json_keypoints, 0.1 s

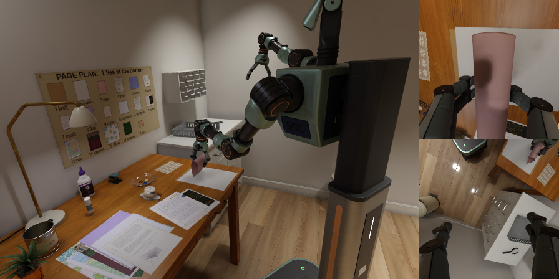R 693 -274 517, 10 13 -99, 46 88 16, 126, tips 0 -75 146, 12 74 147, -12 74 147. L 633 229 82, 11 8 -99, -83 -53 -14, 32, tips 0 29 145, 12 -21 147, -12 -20 147. Base. Camera -435 744 640, 83 -46 -33, -50 -86 -6
{"right": {"points": [680.4, -289.4, 635.8, 659.3, -338.2, 505.8, 725.9, -210.2, 529.0], "thumb": [0.0, -74.9, 145.6], "index": [11.5, 73.6, 146.7], "middle": [-11.5, 73.6, 146.7]}, "left": {"points": [619.4, 218.7, 200.3, 611.0, 214.7, 77.9, 654.8, 242.6, 85.2], "thumb": [0.0, 29.3, 145.1], "index": [11.5, -20.6, 146.7], "middle": [-11.5, -19.7, 146.6]}, "base": [0.0, 0.0, 0.000]}

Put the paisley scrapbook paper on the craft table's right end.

{"right": {"points": [680.0, -288.9, 636.0, 659.0, -337.8, 506.0, 725.5, -209.8, 529.1]}, "left": {"points": [609.5, 210.0, 171.0, 593.9, 200.1, 49.6, 637.9, 228.7, 53.0], "thumb": [0.0, 29.4, 145.1], "index": [11.5, -20.5, 146.7], "middle": [-11.5, -20.0, 146.7]}, "base": [0.1, -0.1, 0.000]}
